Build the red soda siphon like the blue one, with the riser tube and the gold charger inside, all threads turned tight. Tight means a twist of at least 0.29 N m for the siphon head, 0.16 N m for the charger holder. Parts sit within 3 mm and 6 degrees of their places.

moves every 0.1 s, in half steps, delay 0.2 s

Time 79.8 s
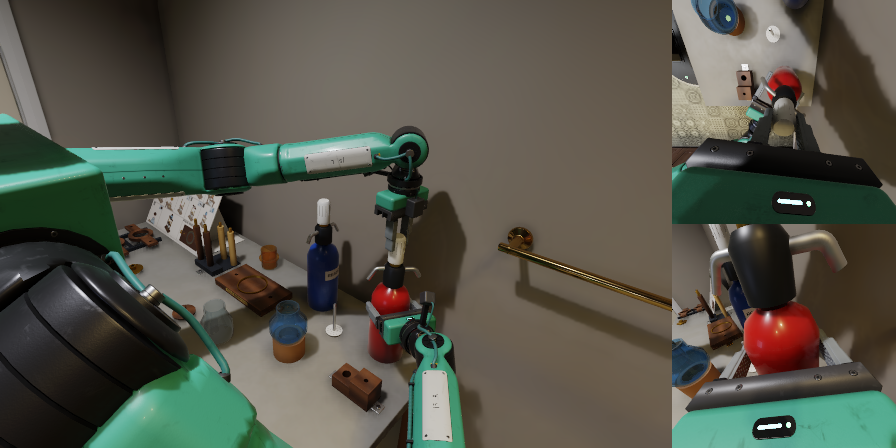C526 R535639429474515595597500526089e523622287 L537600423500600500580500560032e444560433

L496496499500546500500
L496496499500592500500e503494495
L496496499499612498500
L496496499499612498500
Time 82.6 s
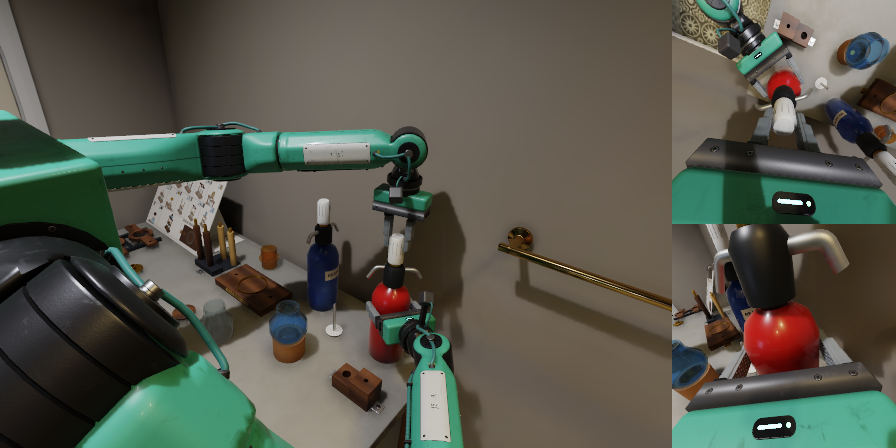C526 R535639429475515596597500525089e523621286 L537600423500600500412500547032e443553435

hold
hold
L496498499500530500500
L496498499500562500500
L496498499500576500500
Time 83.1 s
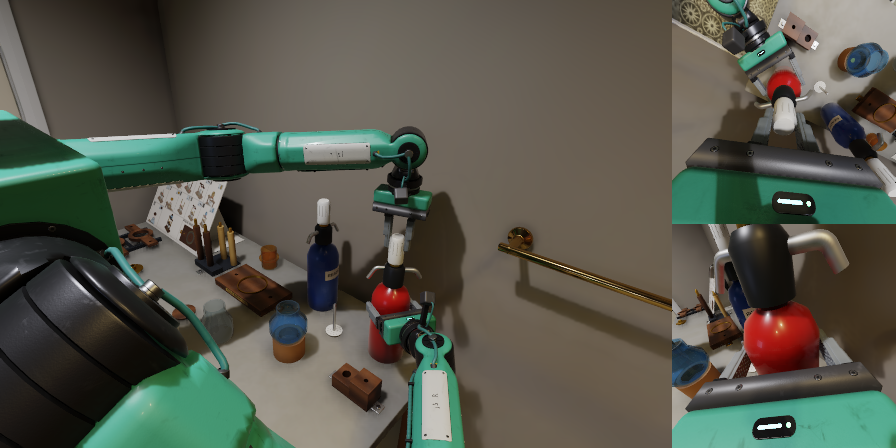C526 R535639429475516595597500526089e523621286 L537600423500600500411500545032e443553435

L496498499500574500500
L496498499500548500500
L496498499500520500523
hold
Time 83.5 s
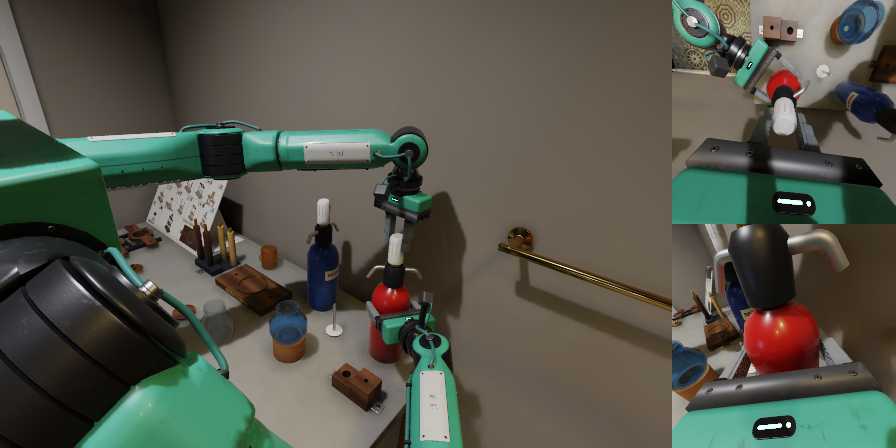C526 R535639429476516596597500524089e523621286 L537600423500600500443500582033e443552435

hold
hold
hold
hold
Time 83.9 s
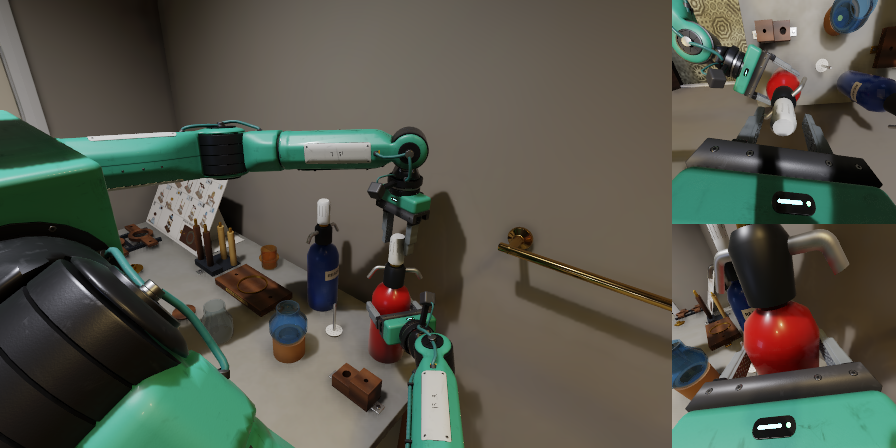C526 R535639429476515596597500525089e523621286 L537600423500600500446500584056e443552435

R496496499500500500521 L496474499
R497496497 L496450499
R502498477 L496434499501492498500
R509496454 L494434500500480494500
R515492435 L487440506502456485500
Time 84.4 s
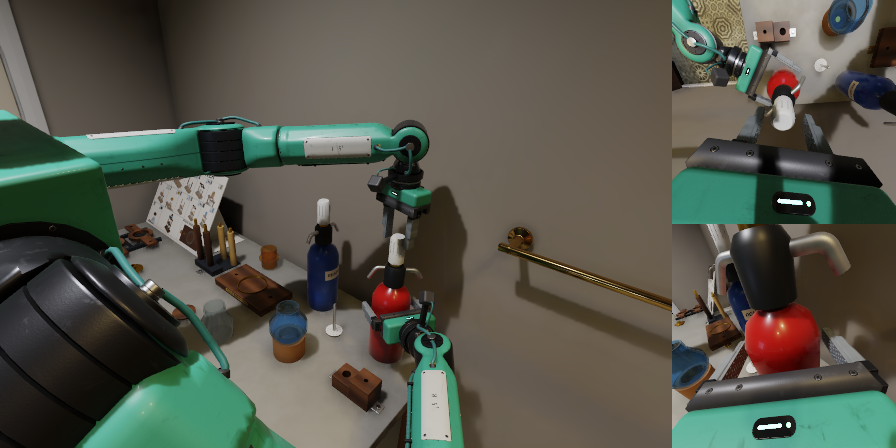C526 R535638428475515596597500525110e523621285 L537594423500600501446500584056e443547435

R516484427 L479452512503432476500e462500549
R518470418 L468470520501418466500
R519456415 L463488523495412462513
R519448415 L457498525489408462500
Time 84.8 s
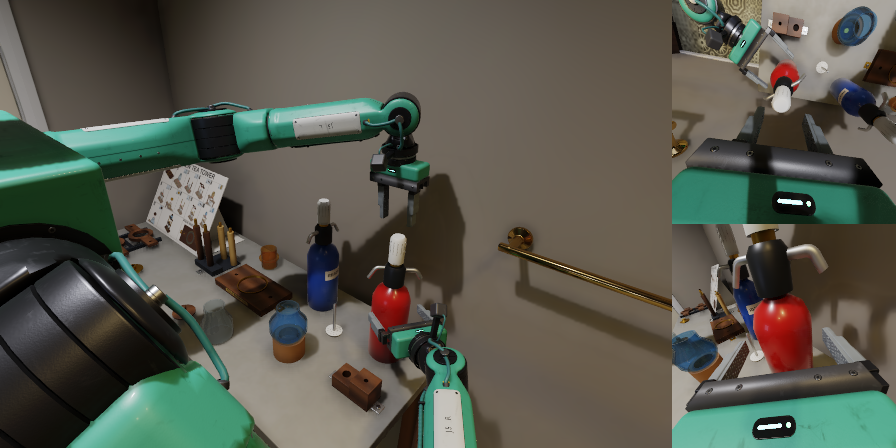C526 R538637414476516596597500525110e524618270 L534582424513599505419508558056e434546446

R517452422 L455506524481408464500
R514460440 L452510522477408469500e439548543
R509470458 L450514523470408475500e449550532
R502484479 L450514523468406482500e460548520
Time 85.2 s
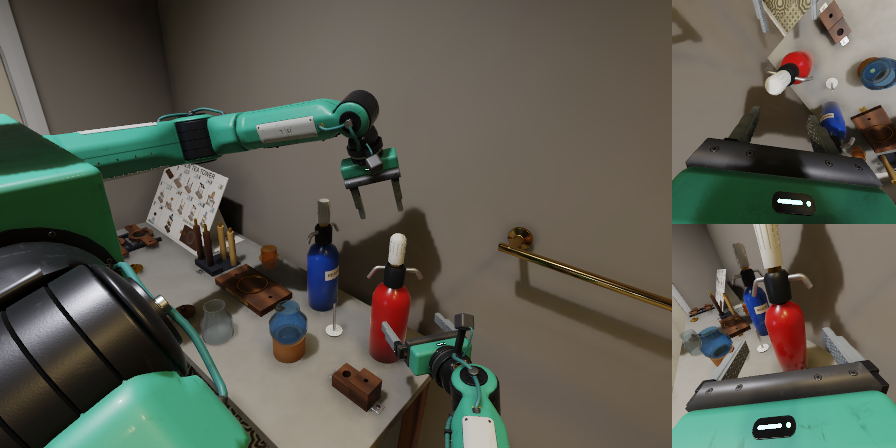C526 R543627397476516596597500525110e525610255 L526583430535593512407535495069e419554458

R498496494 L448516523465406487500
L448514521464408492500
L445514524463408494500
L444514523465406494500
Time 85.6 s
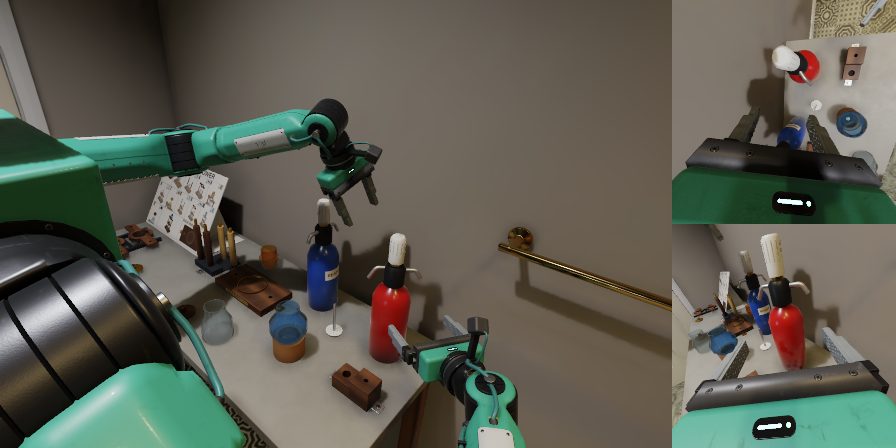C526 R544624393475516596597500525110e525608253 L515586435537592515439536430069e410563462

L446514522467406493500
L452512520471410492500
L459510516474418491500e479540500
L474506510481434491500
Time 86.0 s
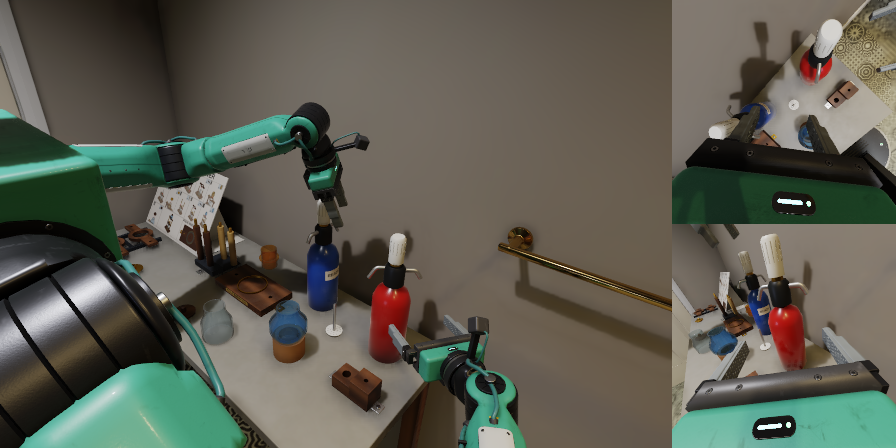C526 R544624393475516596597500525110e525608253 L504589440532593514501515401069e403571464

L487502506485454492500
L494498502492478494500
hold
R498498499
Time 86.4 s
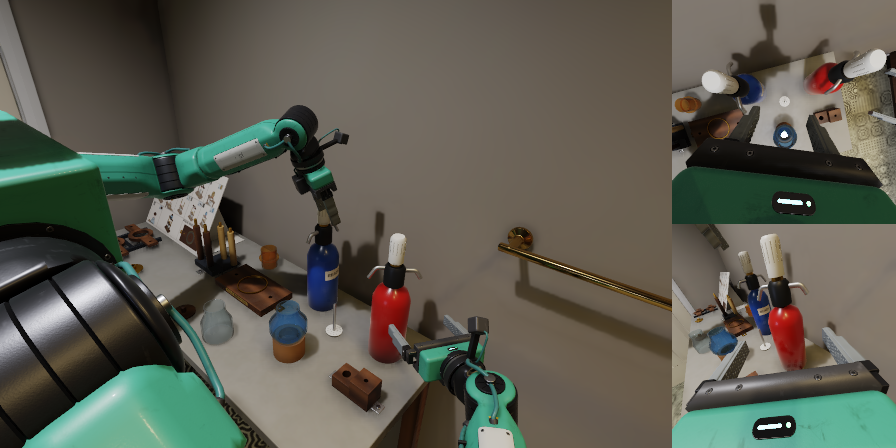C526 R544624393475515596597500525110e525608253 L500590442532594515543500410069e401577464

hold
hold
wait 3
L498498499500498500500
hold
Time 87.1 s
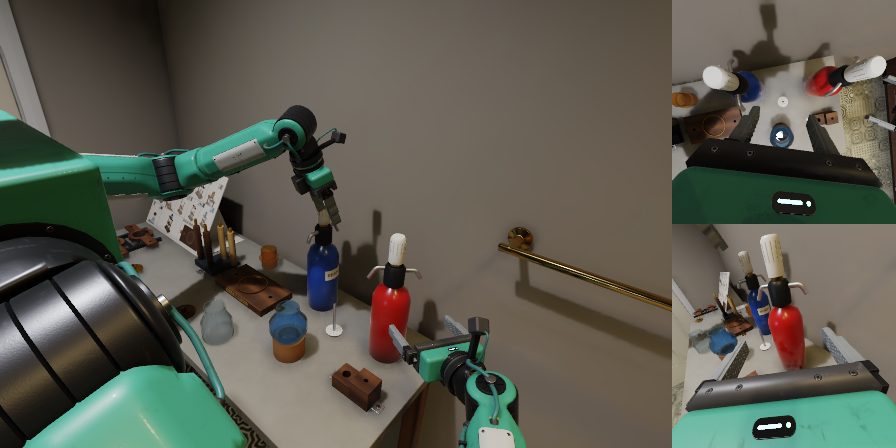C526 R544624393475516596597500525110e525608253 L500590442532593515543500410069e401577464

hold
hold
hold
hold
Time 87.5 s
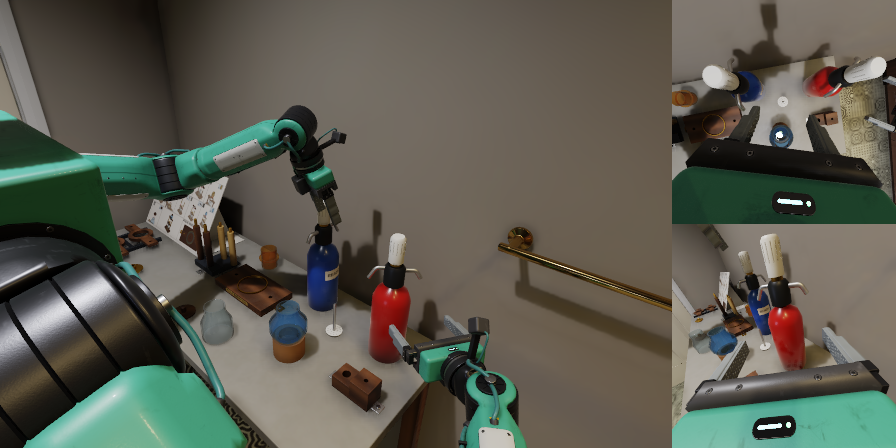C526 R544624393475516596597500525110e525608253 L500590441532593516544500410069e401577464

hold
hold
hold
hold
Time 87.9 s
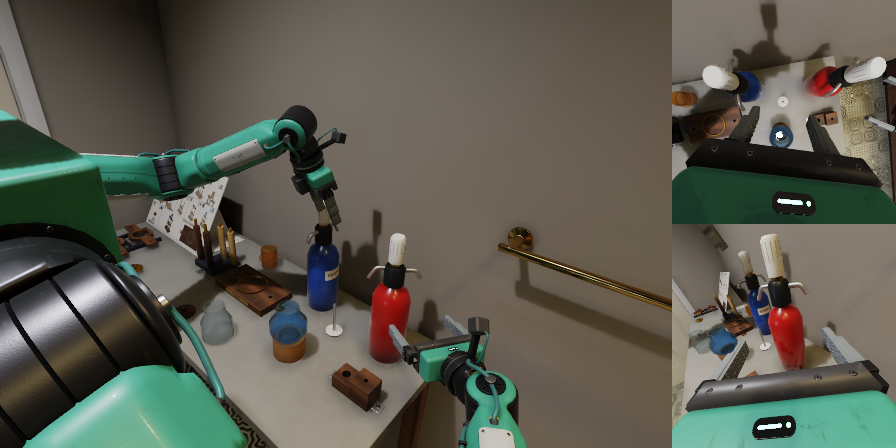C526 R544624393475516596597500525110e525608253 L500590442532593516544500410069e401577464

hold
hold
hold
hold
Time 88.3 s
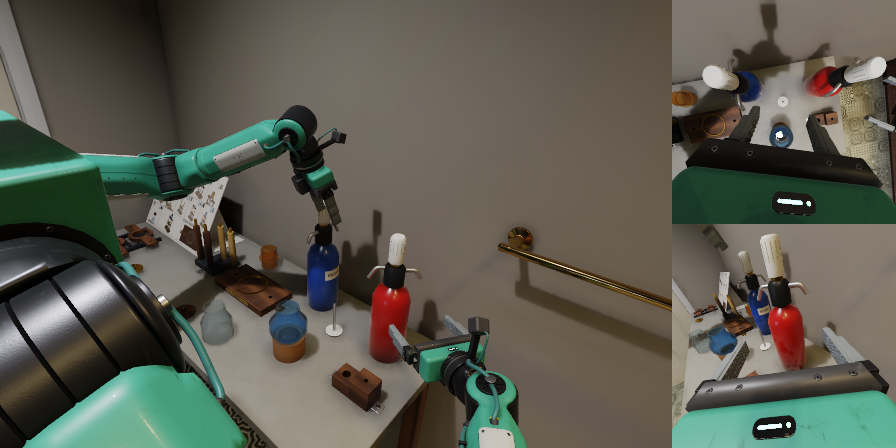C526 R544624393475516596597500525110e525608253 L500590442532593516544500410069e401577464

done
